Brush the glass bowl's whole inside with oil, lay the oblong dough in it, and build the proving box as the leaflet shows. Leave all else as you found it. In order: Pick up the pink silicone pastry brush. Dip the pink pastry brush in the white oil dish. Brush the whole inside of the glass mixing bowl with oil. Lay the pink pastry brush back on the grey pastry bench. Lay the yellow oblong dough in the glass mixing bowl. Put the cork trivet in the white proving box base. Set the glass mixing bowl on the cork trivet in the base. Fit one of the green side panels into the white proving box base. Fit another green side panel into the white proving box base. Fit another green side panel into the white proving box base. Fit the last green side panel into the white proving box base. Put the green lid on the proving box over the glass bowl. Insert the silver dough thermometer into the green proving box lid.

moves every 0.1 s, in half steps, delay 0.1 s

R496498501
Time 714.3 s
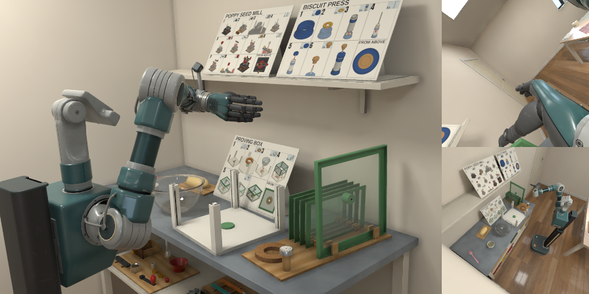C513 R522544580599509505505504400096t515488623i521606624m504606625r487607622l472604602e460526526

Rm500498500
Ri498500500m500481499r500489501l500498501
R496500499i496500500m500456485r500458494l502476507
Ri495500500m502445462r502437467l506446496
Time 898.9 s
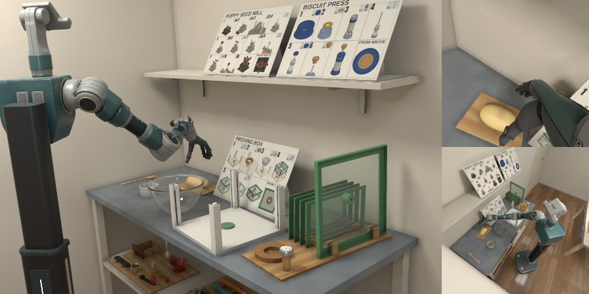C513 R464637785487598514573500568096t515490623i521604625m504604625r488605621l472603603e438595678

R494558501
R492556501
R494538501502500500500
R496518499
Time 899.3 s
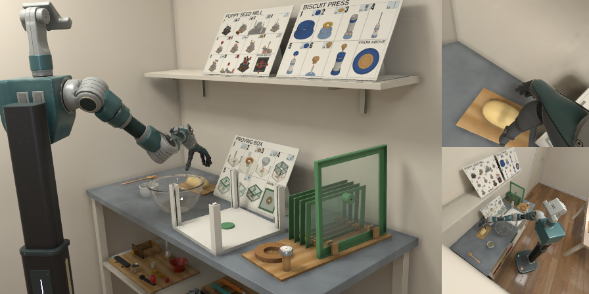C513 R463648785487598513573501568096t515490623i521604625m504604625r488605621l472603603e435597679

hold
hold
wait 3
R498496500
hold
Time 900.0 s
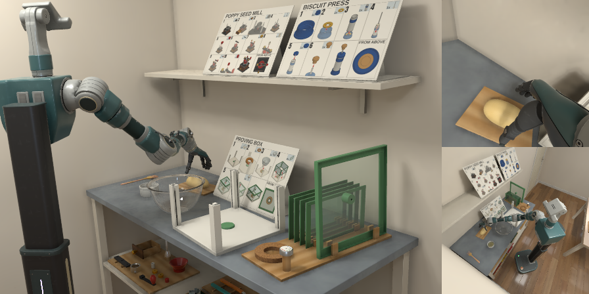C513 R463650785487598514573500568096t515490623i521604625m504604625r488605621l472603603e434598679

hold
hold
R496512499
R496528499
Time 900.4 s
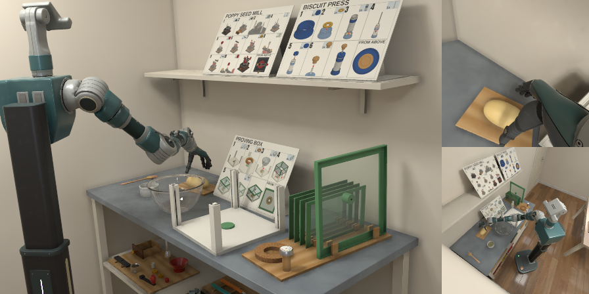C513 R463650786487598514573500568096t515490623i521604625m504604625r488605621l472603603e434598680

R496546501
R496556503500502500500
R494558501
R496552501
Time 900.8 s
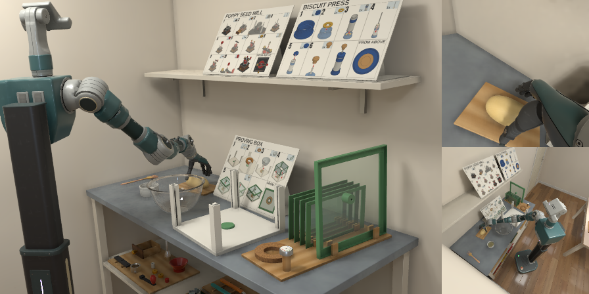C513 R462661786486598514573501568096t515490623i521604625m504604625r488605621l472603603e431599682

R496540499
R498528498
R497514496
hold
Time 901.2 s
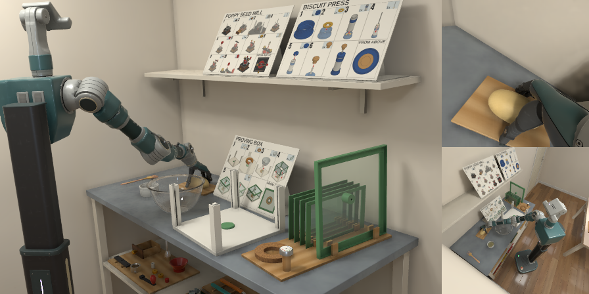C513 R462669786487598514574500568096t515490623i521604625m504604625r488605621l472603603e428599685

hold
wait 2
R498498498t500504501i500494501m500498500r500497500l500498501
Rt500510501i500489501m500492500r500491500l500494503
Rt500513501i500487500m500488500r500488500l500493503
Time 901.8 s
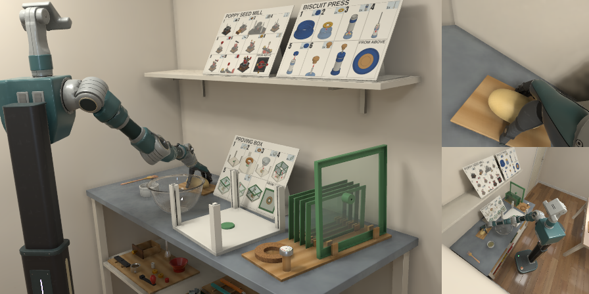C513 R462669786487598514574500568094t515492624i521600625m504603625r488603621l472602604e428599685

Ri500489500m500488500r500488500l500496502
Ri500489500m500488500r500488500
Ri500488500m500488500r500488500l501496502
Rt500501498i500489500m500488500r500488500l501491503
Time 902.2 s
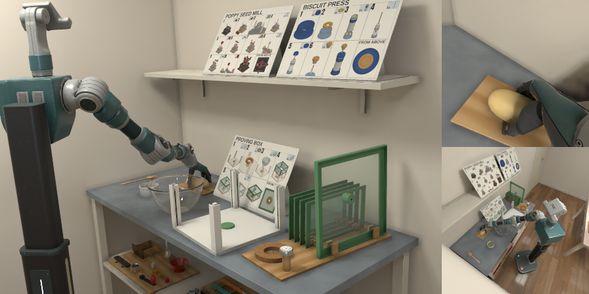C513 R462669786487598514574500568066t515505626i521585626m504587626r488587621l472597606e428599685

Rt500507499i500494500m500489500r500490500
Rt500511500i500495500m500495500r500495500l500490501
Rt500512500i500495500m500496500r500496500l500488500
Rt500501500i500499500m500498499r500495500l500488500
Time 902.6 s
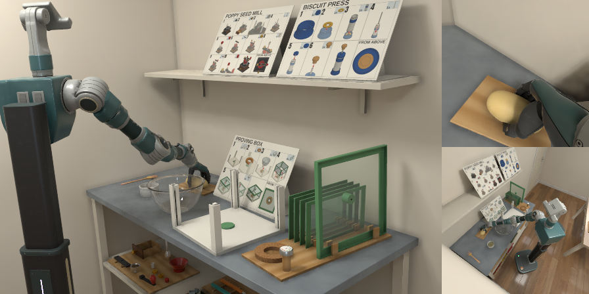C513 R462669786487598514574500568054t515510624i521578626m504578626r488578622l473584609e428599685

Rt500505500i500496499m500496499r500493500l500491500
Rt500507499i500495499m500495499
Rr500495500
Ri500495500l500498500
Rt499508500i500495500m500496500r500495499l500497500
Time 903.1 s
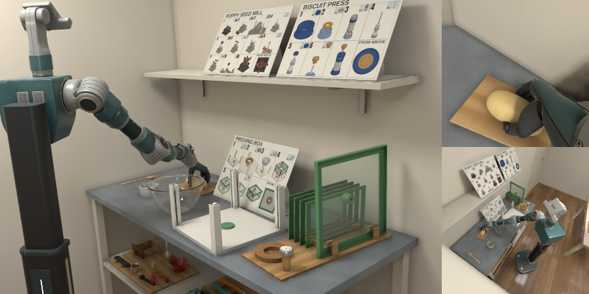C513 R462669786487598514574500568049t516512624i521576625m504575625r487573622l472574609e428599685

hold
Ri500495500m500496500l500497500
Rt500508499i500495499m500496499r501496500l501497500
R497496496t500509499i500494499m500496499r501495500l501497500
R497484496m500496499l501497500
R498468498
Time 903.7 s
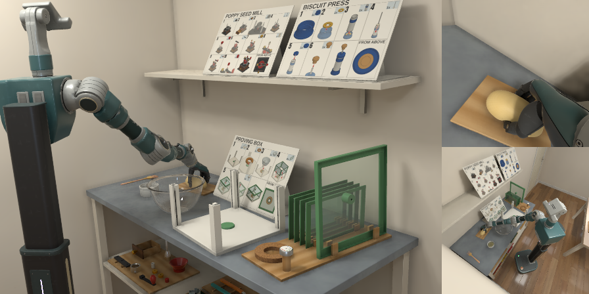C513 R462669786487598514574500568044t516514624i520573625m504572625r488569622l472570609e428599685

R498448498
R497436494m500497499r500497499l500498500
R496418484
R490406471500498500500t499507500e538490460
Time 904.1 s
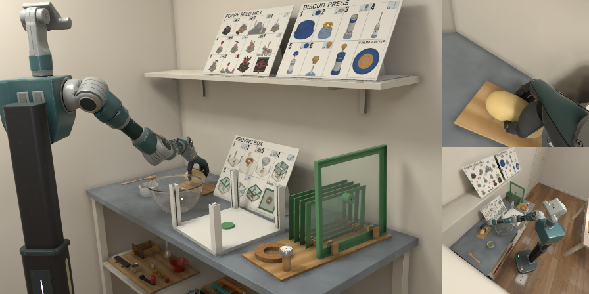C513 R462659786487598514574500568042t516514624i520572625m504570625r488568622l472568610e430599682

R484408448500496500500t499506500r500497500e546492441
R477418427498494500500t499505500e548494426
R473428413498492498500i500498500m500498500e546492416
R472434407498490498500t499504500
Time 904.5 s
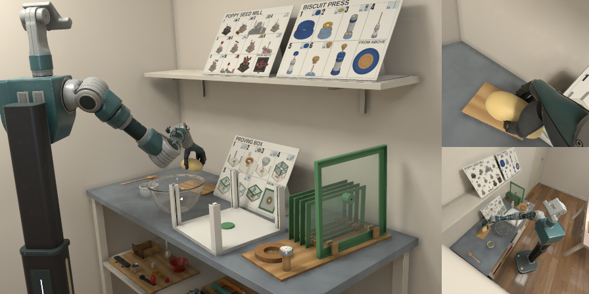C513 R459641775487598514572500570042t516513625i520571625m504570625r487567622l472568610e439599669

R473444403498488500500l500499500
R475452399498486500500r500497499l500498500
R474462395500488500500
R474472393500492500500
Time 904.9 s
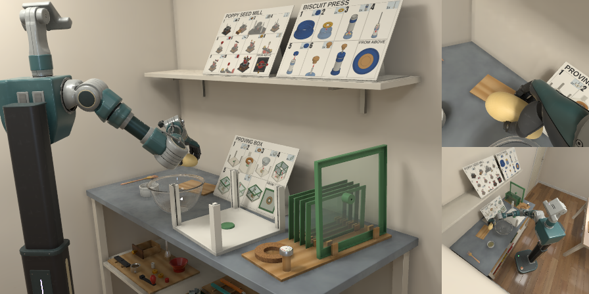C513 R453631755488598512566499575043t516512625i520572625m503570625r487566622l472567610e448595650

R471480391498502500500t499504500
R469488391498514502500
R467500392500524502500
R470514395500528502500
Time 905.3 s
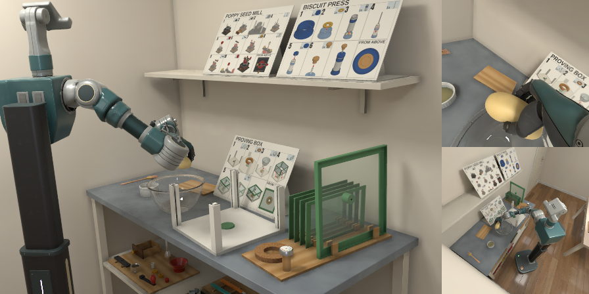C513 R447627733488598513569499573044t516512625i520572625m503569625r487566622l472566610e450590629

R477542416498524502500e454518422
R485572444498516502500e453520444
R492586473498508502500e461522467
R495580491e470522486
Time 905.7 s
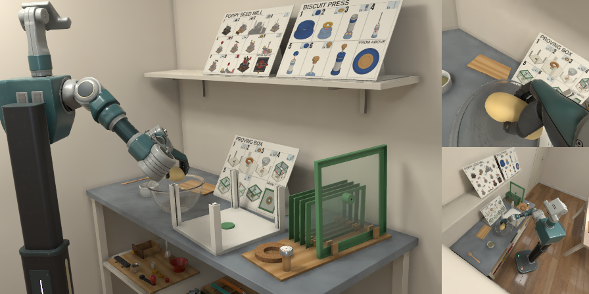C513 R443638718488598515578500562044t516512625i520571625m503569625r487566622l472566610e440594613

R496560499e481516497
R498540500e488510498
R498518500e496504499
R498504498e500500498
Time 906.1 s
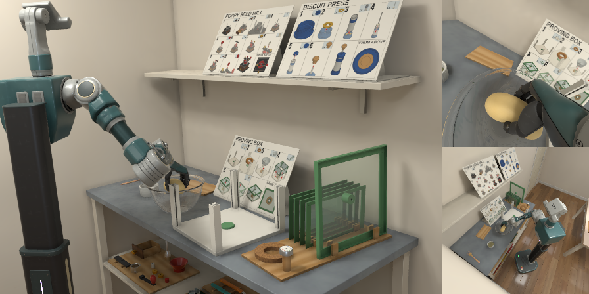C513 R443649718488598515579500562044t516512625i520571625m503569625r487566622l472566610e435598612

Re502498498
hold
R498500498
R498512498
R498526498
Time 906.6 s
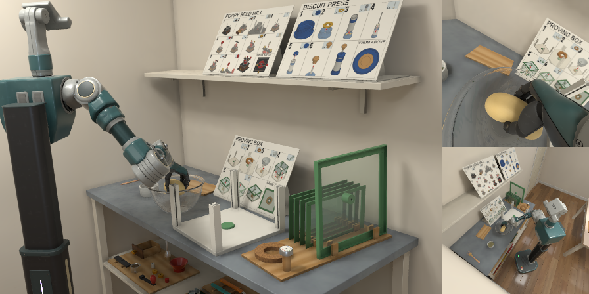C513 R443650718488598515579500562044t516512625i520571625m503569625r487566622l472566610e435598612

R496544499
R496554501
R496552501e486514504
R498542500e491510505
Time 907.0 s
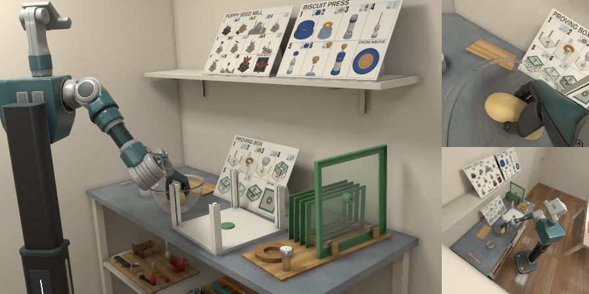C513 R443660718488598515579500562043t516512625i520571625m503569625r487566622l472566610e431601612

R498534498e492508503
R498526498e492506501
R498512498e498502500
hold
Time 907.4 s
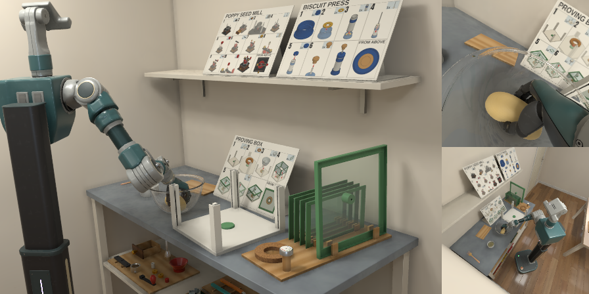C513 R443667717488598515579500562043t515512625i520571625m503569625r487566622l472566610e429603613

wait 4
R500500500
hold
hold
hold
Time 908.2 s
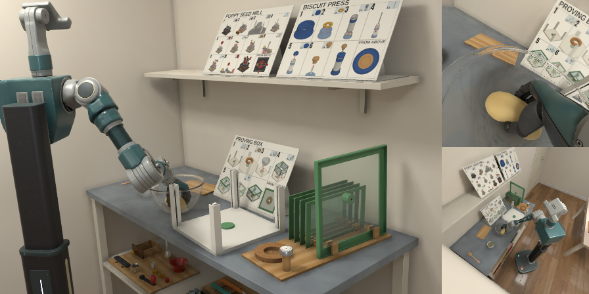C513 R443667718488598515579500562043t515512625i520571625m503569625r487566622l472566610e429603613

R496498501t500503499i501501500m500502500r500501500l500502500
Rt500496500i501511501m500512501r500513501l500514501
Rt500488500i500521501m500522501r500521501l500524499
Rt500486500i500521500r501525499l500525496
R500500498m501515499r501518499l501514496
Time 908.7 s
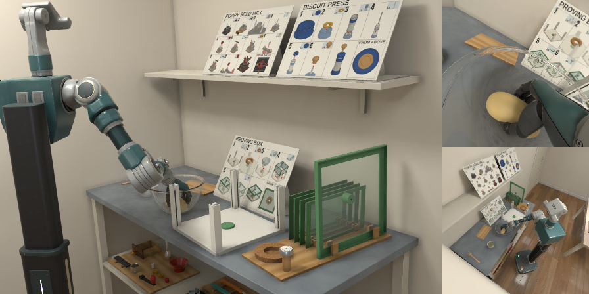C513 R443667718488598515579500562060t515508625i521583627m503581626r487578623l471581611e429604613

Ri500505499r500510499l501506498
hold
Rl500502499
hold
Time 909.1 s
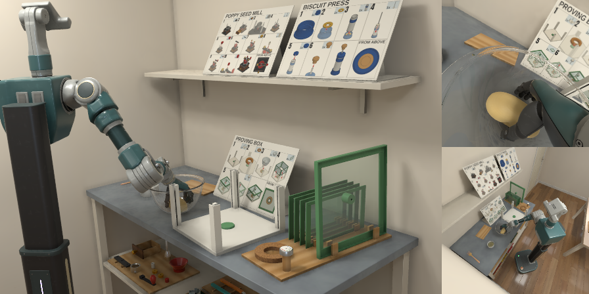C513 R443667718488598515579500562083t515498625i521596626m504596626r487596622l472596607e429603613

hold
R498482500
R498462500
R498438498
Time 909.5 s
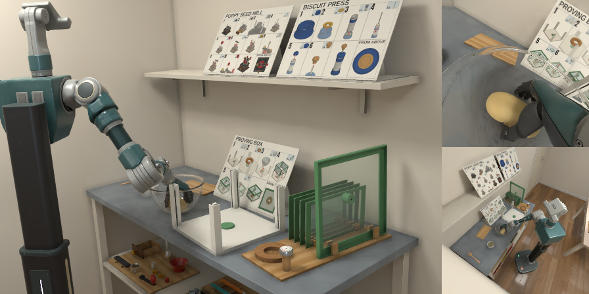C513 R443666718488598515579500562084t515498625i521596626m504596626r487596622l473594607e429603613

R498418498e531472491
R500398498e540464494
R503388495500502500500t500496500i500504500m500503500r500504500l499506497e542462496
R517394479496510503500t500491499i500509499m500509500r500508500l499509496e537460490
